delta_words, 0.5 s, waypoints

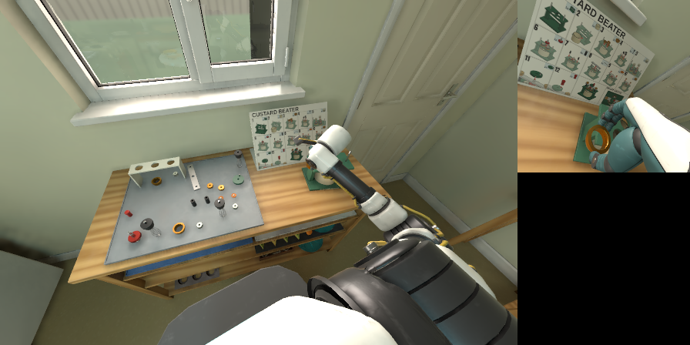R 224 511 513, 0 100 0, 16 0 99, 40, tips 15 19 124, 23 74 126, 6 73 125, -10 42 56, -22 42 51. Base. Head -25 48. Camera 1542, 0 75 67, 100 0 0

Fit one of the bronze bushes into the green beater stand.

R up 1 tipaway 0 close 15t501515497i499492499m500493498r500499500l500500501 B520480416
